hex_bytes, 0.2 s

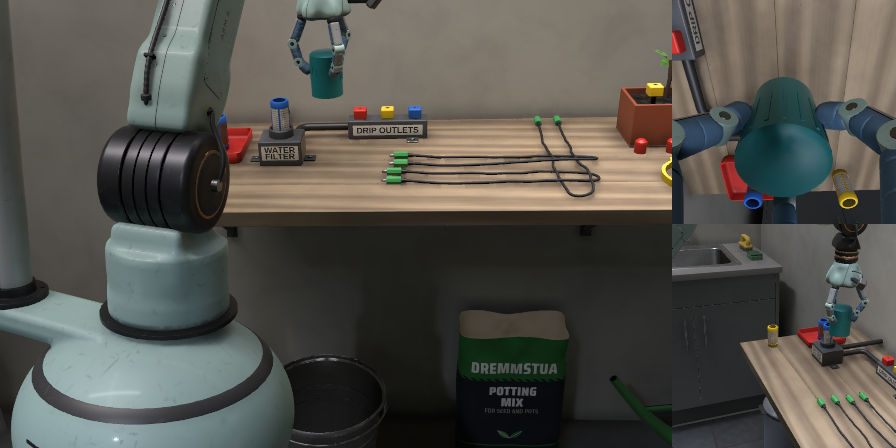R -35 394 1401, 0 100 0, -60 0 -80, 51, tips 0 -33 146, 28 17 146, -29 18 146. Camera 582, -2 45 89, 100 4 0

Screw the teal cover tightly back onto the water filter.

69688C7B88027F86F0BFA800800800800800800800800800
